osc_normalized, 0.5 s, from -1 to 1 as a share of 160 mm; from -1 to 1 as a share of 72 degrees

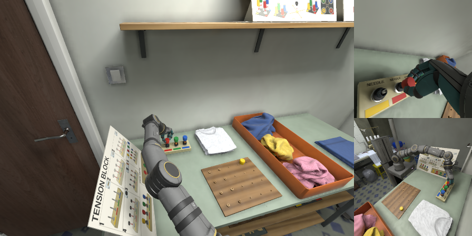R 673 18 890, 0 0 -100, 55 -83 1, 21, tips 12 23 104, 21 56 105, 6 57 105. Base. Camera 26 136 1482, 80 -22 -56, -27 -96 0

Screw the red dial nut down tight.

[-0.004, -0.005, -0.003, 0.004, 0.004, 0.587, 0.30, -0.013, -0.076, 0.014, 0.007, 0.048, 0.007, 0.000, 0.048, 0.009, 0.000, 0.000, 0.000]
